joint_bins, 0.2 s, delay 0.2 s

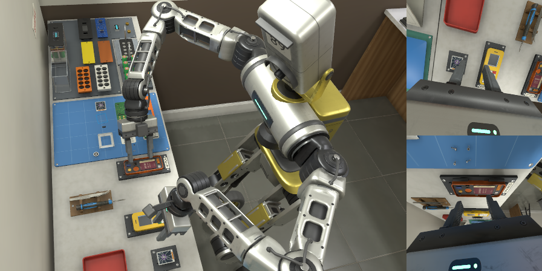R joints 92 52 -106 111 -76 46 -47, 423 -99 55, 7 55 -83, -99 -9 -14, 54. L joints 101 49 -104 122 -106 74 -109, 438 164 94, 34 -3 -94, -8 -100 0, 40. Torso joints 348. Base. Camera 572 534 1006, -30 -54 -78, -93 34 12

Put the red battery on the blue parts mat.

117 130 127 128 130 115 127 125 128 128 128 128 128 128 128 93 128 128 128 128
